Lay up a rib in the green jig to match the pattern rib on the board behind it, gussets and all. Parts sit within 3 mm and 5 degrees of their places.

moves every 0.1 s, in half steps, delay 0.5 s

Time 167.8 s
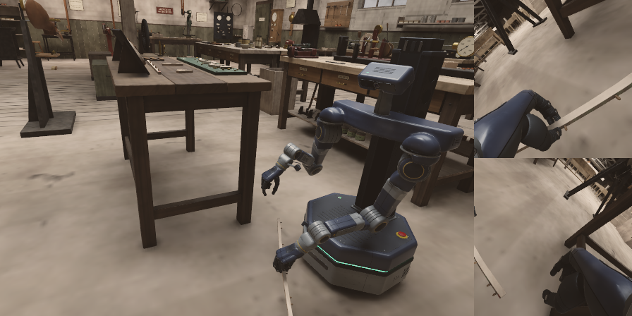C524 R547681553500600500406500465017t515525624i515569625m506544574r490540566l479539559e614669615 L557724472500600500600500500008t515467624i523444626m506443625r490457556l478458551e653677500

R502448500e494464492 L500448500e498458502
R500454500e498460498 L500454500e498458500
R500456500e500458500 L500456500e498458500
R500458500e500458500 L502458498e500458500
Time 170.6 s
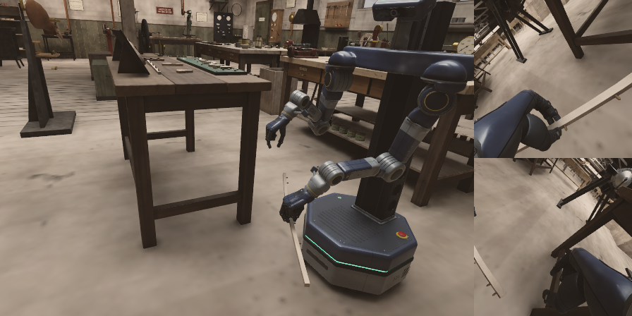C524 R547616553500600500406500465017t515525624i515569625m506544574r490540566l478539559e613607614 L557659472500600500600500500008t515467624i523444626m506443625r490457556l478458551e653615500

R502458500e500460498 L500458500e498458500
R500458500e500460500 L502458500e498458500
R502458500e500458500 L502458500e500458500
R502458500e500458502 L502458500e500458500
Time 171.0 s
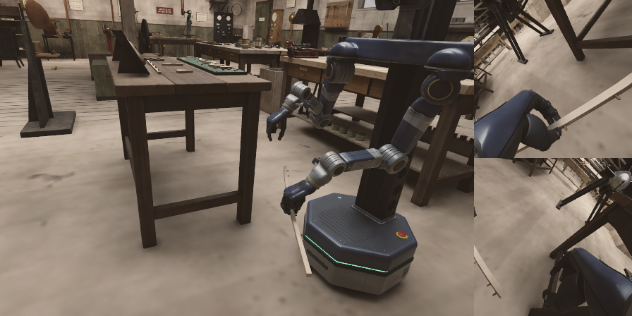C524 R547608553500600500406500465017t515525624i515569625m506544574r490540566l479539559e613598614 L557651472500600500600500500008t515467624i523444626m506443625r490457556l478458551e653606500

R502458500e500458500 L502458500e498458500
R502458500e500460500 L502456500e498458500
R502460500e500460500 L502460500e498460500
R502464500e504458504 L500466500e498460500
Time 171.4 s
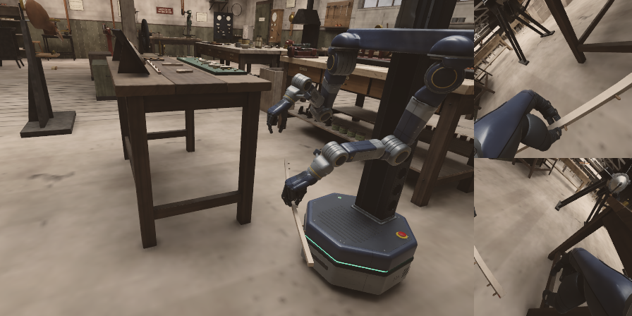C524 R547598553500600500406500465017t515525624i515569625m506544574r490540566l478539559e613589614 L557641472500600500600500500008t515467624i523444626m506443625r490457556l478458551e653596500

R502472500e508456506 L500472500e500460498
R502478498e504468504 L502476498e500470500
R502484498e500484502 L504484498e500484500
R502492500 L502492500
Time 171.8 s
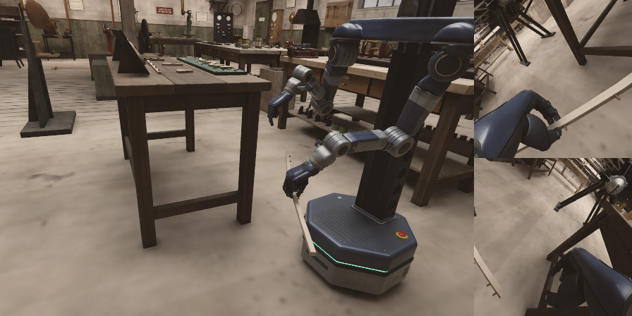C524 R547589553500600500406500465017t515525624i515569625m506544574r490540566l478539559e613580614 L557632472500600500600500500008t515467624i523444626m506443625r490457556l478458551e653587500

hold
hold
hold
hold
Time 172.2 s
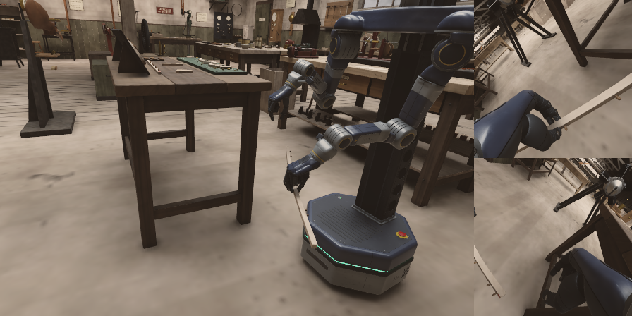C524 R547583553500600500406500465017t515525624i515569625m506544574r490540566l478539559e614571615 L557626472500600500600500500008t515467624i523444626m506443625r490457556l478458551e653579500

R502490500e500494500 L502492500e498492500
R502480500e500482500 L502482500e498482500
R502472498e500472500 L500470500e498472500
R502462498e500464498 L502462500e498464500
R502452500e498460496 L502452500e498458500
R502444500e494460494 L502444500e498456500
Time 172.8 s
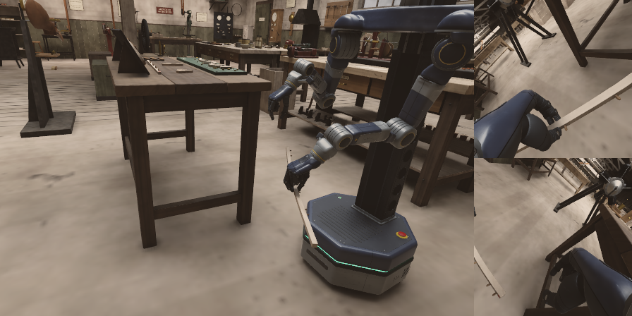C524 R547583553500600500406500465017t515525624i515569625m506544574r490540566l479539559e614571615 L557626472500600500600500500008t515467624i523444626m506443625r490457556l478458551e653579500

R502448500e494460494 L502446500e498456502
R502456500e498458498 L502454500e498458502
R502458500e500458500 L502458500e498458500
R502456500e500458500 L502458498e498458500
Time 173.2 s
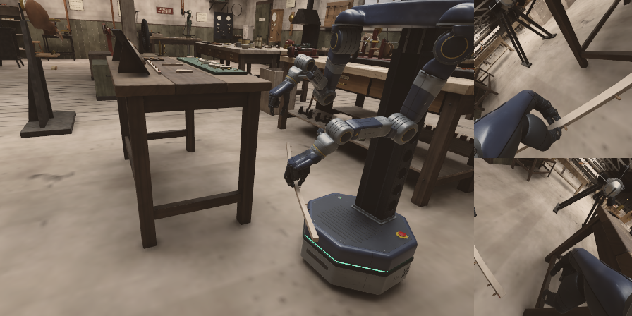C524 R547577553500600500406500465017t515525624i515569625m506544574r490540566l478539559e614565615 L557620472500600500600500500008t515467624i523444626m506443625r490457556l478458551e653573500

R502456500e500458500 L502456498e498458500
R502456500e498460498 L502456500t505474489i498514494e498458500
R502458500e500460500 L500458500e498458500
R502458498e500458500 L502458500e498458500
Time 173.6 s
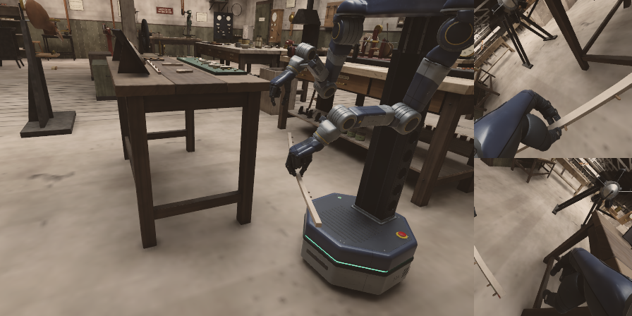C524 R547566553500600500406500465017t515525624i515569625m506544574r490540566l478539559e613556614 L557609472500600500600500500008t515467624i523444626m506443625r490457556l478458551e653564500

R502458500e500458500 L502456500e500458500
R502458500e500458500 L502456500e500458500
R504456500e498460498 L502456500e498458500
R504456500e500460500 L502458500e498458500
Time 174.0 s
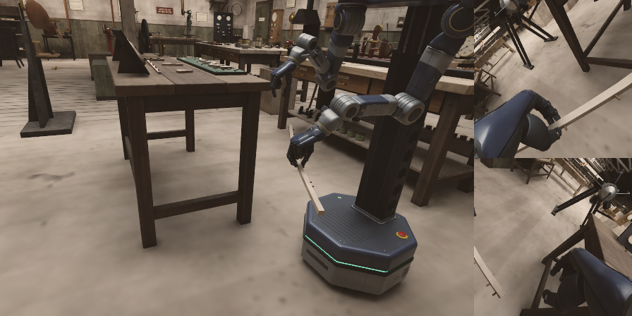C524 R547557554500600500406500465017t515525624i515569625m506544574r490540566l479539559e613547614 L557600472500600500600500500008t515467624i524444626m506443625r490457556l478458551e653555500

R502458498e500460500 L502458500e498458500
R502458500e500458500 L502458500e498458500
R502458500e500458500 L502458498e498458500
R502460500e500458502 L502460498e498458500
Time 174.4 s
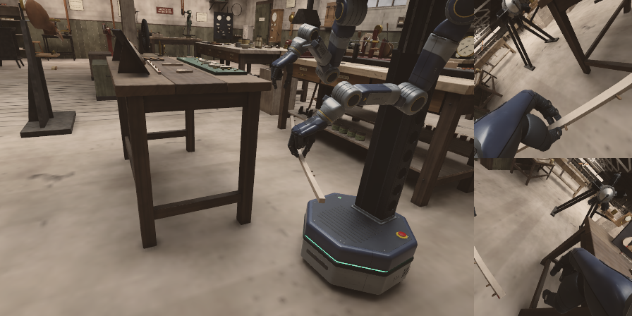C524 R547548553500600500406500465017t515525624i515569625m506544574r490540566l478539559e613538614 L557591472500600500600500500008t515467624i525445626m506443625r490457556l478458551e653545500

R502466500e504456504 L502466500e500460500
R502476500e508462506 L502476500e500466500
R504486500e504478504 L502486500e500482500
hold
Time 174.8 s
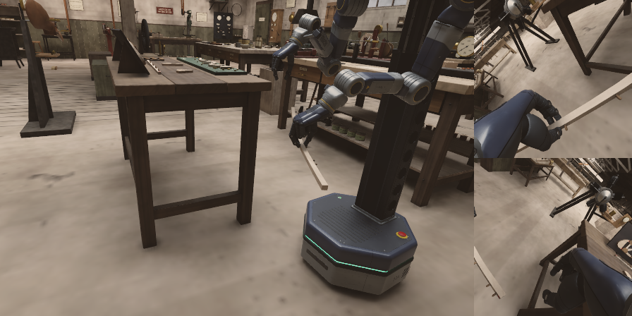C524 R547539553500600500406500465017t515525624i515569625m506544574r490540566l479539559e613529614 L557582472500600500600500500008t515467624i525445626m506443625r490457556l478458551e653536500

hold
R502498498
hold
hold
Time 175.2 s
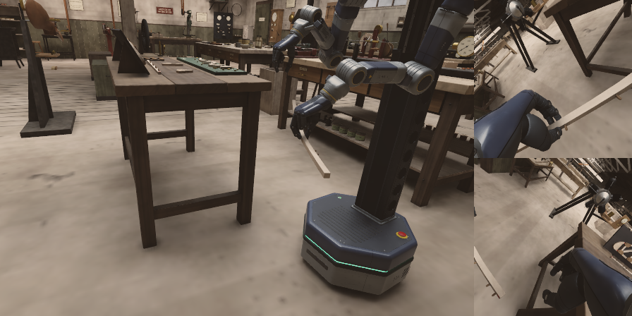C524 R546532553500600500406500465017t515525624i515569625m506544574r490540566l479539559e614520615 L557575472500600500600500500008t515467624i525445626m506443625r490457556l478458551e653528500

Le502502490
Le509506476
Le511508468
Le511506468
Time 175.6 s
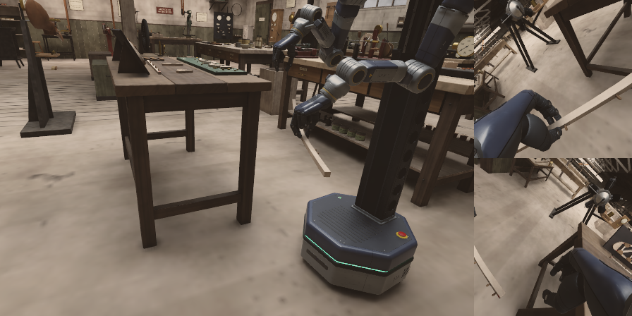C524 R547531553500600500406500465017t515525624i515569625m506544574r490540566l479539559e614519615 L557574472500600500600500500008t515467624i525445626m506443625r490457556l478458551e653527500

Le509504472
Le509504474
Le507504476
Le507502478
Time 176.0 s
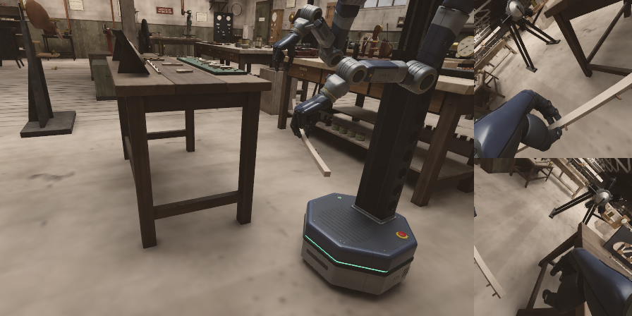C524 R547531553500600500406500465017t515525624i515569625m506544574r490540566l479539559e614519615 L557574472500600500600500500008t515467624i525445626m506443625r490457556l478458551e654528498

Le505502478
Le505502480
Le505502480
hold
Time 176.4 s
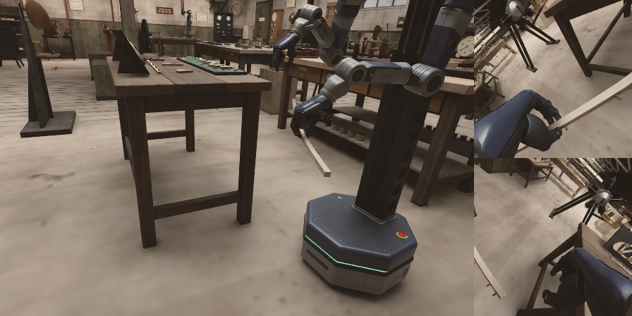C524 R547531553500600500406500465017t515525624i515569625m506544574r490540566l478539559e614519615 L557574472500600500600500500008t515467624i525445626m506443625r490457556l478458551e657529491

Le503500482
Le505500478
Le505500478
hold
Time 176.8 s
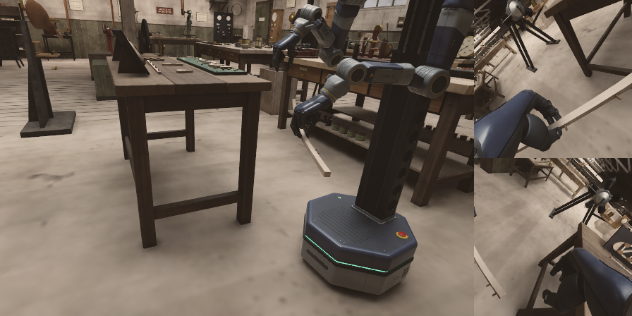C524 R547531553500600500406500465017t515525624i515569625m506544574r490540566l478539559e614519615 L557574472500600500600500500008t515467624i525445626m506443625r490457556l478458551e658530487

Le503498480
hold
Le503498478
Le503498474
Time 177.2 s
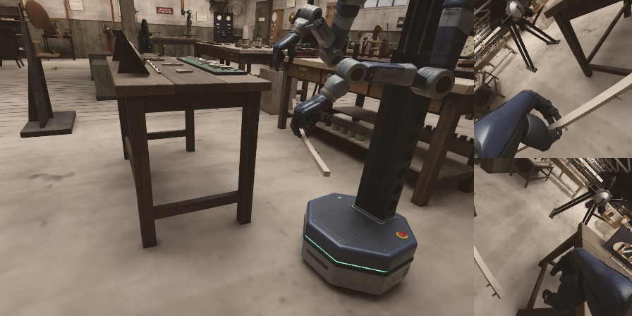C524 R547531553500600500406500465017t515525624i515569625m506544574r490540566l479539559e614519615 L556574472500600500600500500008t515467624i525445626m506443625r490457556l478458551e659530483

Le503498472
Le501498474
Le501496474
Le501494470
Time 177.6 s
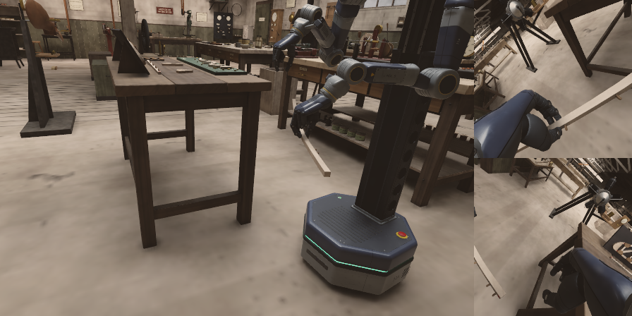C524 R547531553500600500406500465017t515525624i515569625m506544574r490540566l478539559e614519615 L557574472500600500600500500008t516467624i525444626m506443625r490457556l478458551e660530479

Le499494466
Le499492464
Le498490460
L504498500500502500500e498488458
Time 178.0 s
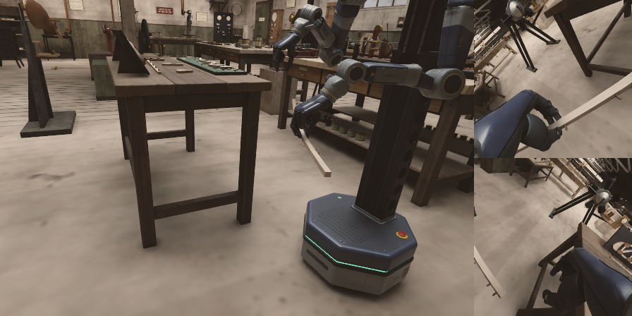C524 R547531553500600500406500465017t515525624i515569625m506544574r490540566l479539559e614519615 L557574472500600500600500500008t516467624i525444626m506443625r490457556l478458551e660529474

L504498496500506498500
L504496492500512498500
L506496490500518496500
L507496484500524494500
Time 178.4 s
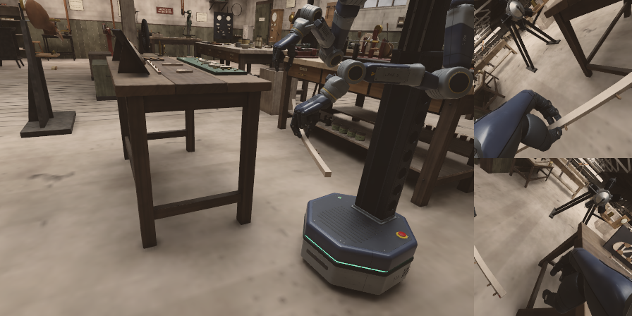C524 R547531553500600500406500465017t515525624i515569625m506544574r490540566l479539559e614519615 L557574472500600500600500500008t516467624i525444626m506443625r490457556l478458551e660528467

L509494476498534492500
L511492470498542492500
L513492468498546490500
L513490468496548490500
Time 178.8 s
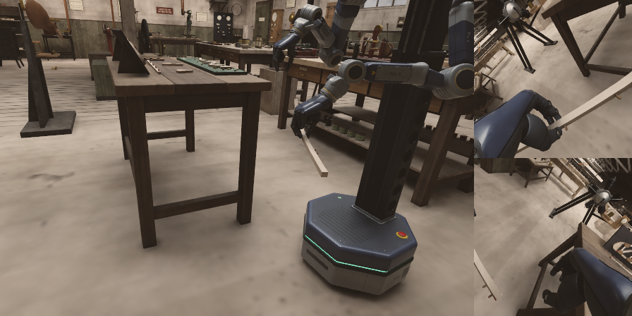C524 R547531553500600500406500465017t515525624i515569625m506544574r490540566l478539559e614519615 L557574472501600500600499497008t516467624i525444626m506443625r490457556l478458551e660526460

L511490470494548490500
L513492472494548492500
L513492470494548492500e469464463
L513492470492548492500
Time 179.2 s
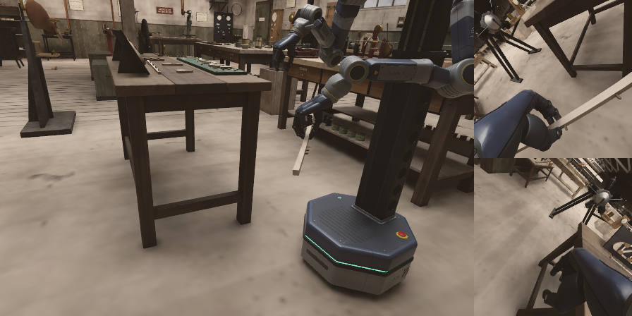C524 R547531553500600500406500465017t515525624i515569625m506544574r490540566l478539559e614519615 L559573467506600498596494471008t516467624i525444626m506443625r490457556l478458551e657522452

L513492470492548494500
L515492471492548494500t504474490i496515494
L515492471490546494500
L515492473490546496500
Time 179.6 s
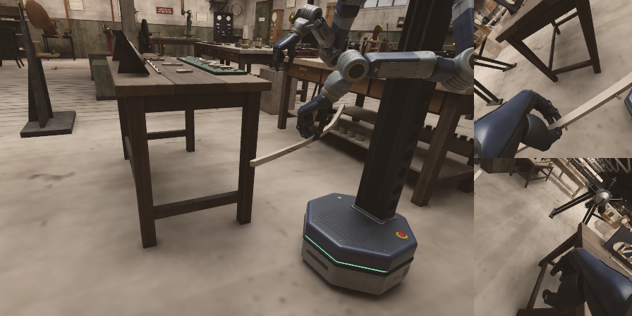C524 R547531553500600500406500465017t515525624i515569625m506544574r490540566l478539559e614519615 L561572460512599491579485440008t516467624i525444626m506443625r490457556l478458551e651515443

L515492471490548496500
L515492471490548498500
L515492471490548498500e487476485
L517492471488548500500e491476484
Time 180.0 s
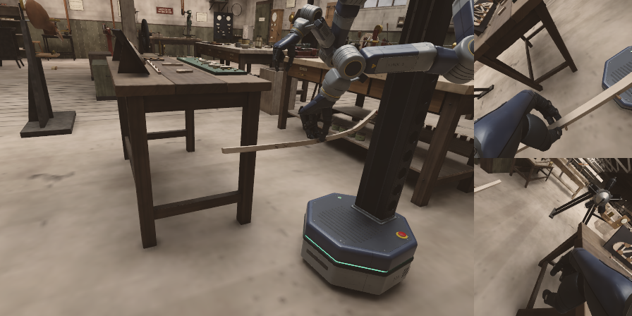C524 R547531553500600500406500465017t515525624i515569625m506544574r490540566l479539559e614519615 L564570453512597481551478417008t516467624i525445626m506443625r490457556l478458551e645509437

L517492471488546500500
L517490469490546500500
L517486469490546502500
L517480469490548504500
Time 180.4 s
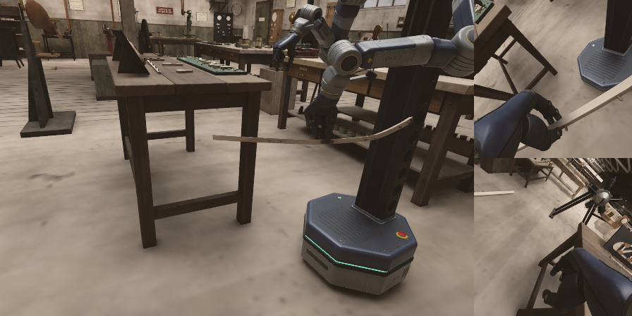C524 R547531553500600500406500465017t515525624i515569625m506544574r490540566l479539559e614519615 L567569446506595470518470406008t515467624i526445626m506443625r490457556l478458551e641504434

L515472467490548504500
L513460464490546504500
L511446466490540504500e515468473
L507434468492532506500e513458468
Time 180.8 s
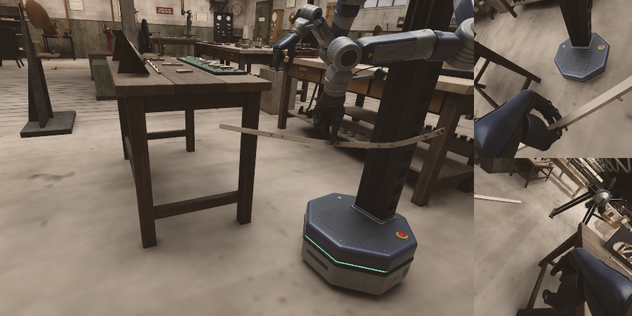C524 R547531553500600500406500465017t515525624i515569625m506544574r490540566l479539559e614519615 L570567439494593463485462409008t515467624i526445626m506443625r490457556l478458551e640500431

L505428472494528504500e511452468
L503426474496526504500t505473489i495515493e509456472
L503424472496526504500e509460476
L503424472496526504500e511462480
